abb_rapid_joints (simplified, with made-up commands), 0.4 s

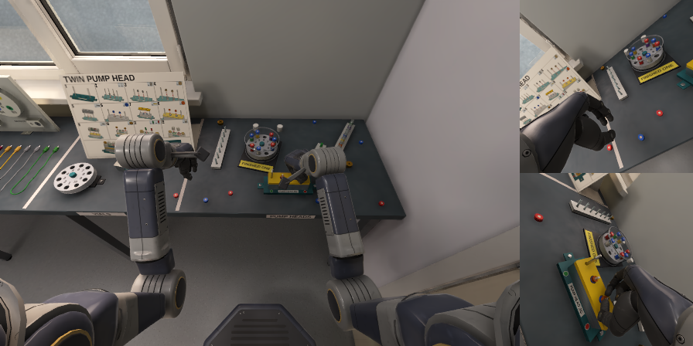R joints -9 22 -1 94 3 -77 -23, 545 -120 58, 11 -18 -98, 87 49 0, 1, tips 18 34 107, 19 56 108, 7 45 63, -10 43 56, -22 42 51. L joints 1 24 1 110 1 -97 -2, 501 207 134, -1 0 -100, -100 0 1, 14, tips 15 -32 125, 24 -61 126, 6 -62 126, -10 -40 66, -21 -39 59. Torso joints 582. Base. Head 0 52. Camera 108 0 636, 62 0 -79, 0 -100 0
T_ROB_R: MoveAbsJ [-8.9,21.7,-0.8,93.8,2.9,-76.7,-23.1], v10, fine, tool0;
T_ROB_R: g_MoveTo 1.5;
T_ROB_R: Set_thumb [17.8,33.9,106.7];
T_ROB_R: Set_index [18.6,56.1,107.7];
T_ROB_R: Set_middle [6.7,44.6,62.9];
T_ROB_R: Set_ring [-10.5,43.0,56.4];
T_ROB_R: Set_little [-21.8,41.5,51.5];
T_ROB_L: MoveAbsJ [1.1,24.3,1.4,109.6,1.1,-97.1,-2.1], v10, fine, tool0;
T_ROB_L: g_MoveTo 14.0;
T_ROB_L: Set_thumb [14.8,-32.5,124.6];
T_ROB_L: Set_index [23.9,-61.4,125.7];
T_ROB_L: Set_middle [6.4,-61.6,125.5];
T_ROB_L: Set_ring [-9.7,-40.0,65.8];
T_ROB_L: Set_little [-21.4,-39.1,59.4];
Set_torso [581.6];
Set_base [0.0,0.0,0.0];
Set_head [0.1,51.9];

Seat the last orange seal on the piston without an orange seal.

T_ROB_R: MoveAbsJ [-8.9,21.4,-0.8,93.6,2.9,-76.2,-23.1], v10, fine, tool0;
T_ROB_R: g_MoveTo 0.0;
T_ROB_R: Set_thumb [19.8,51.8,96.6];
T_ROB_R: Set_index [22.0,40.2,96.9];
T_ROB_R: Set_middle [6.7,44.6,63.2];
T_ROB_R: Set_ring [-10.2,43.0,56.4];
T_ROB_R: Set_little [-21.4,41.5,52.0];
T_ROB_L: MoveAbsJ [1.1,24.3,1.4,109.6,1.1,-97.2,-2.1], v10, fine, tool0;
T_ROB_L: g_MoveTo 13.7;
T_ROB_L: Set_thumb [14.9,-32.7,124.7];
T_ROB_L: Set_index [23.9,-61.5,125.7];
T_ROB_L: Set_middle [6.4,-61.5,125.9];
T_ROB_L: Set_ring [-9.7,-40.2,65.5];
T_ROB_L: Set_little [-21.0,-39.2,59.1];
Set_base [-0.1,0.0,0.0];
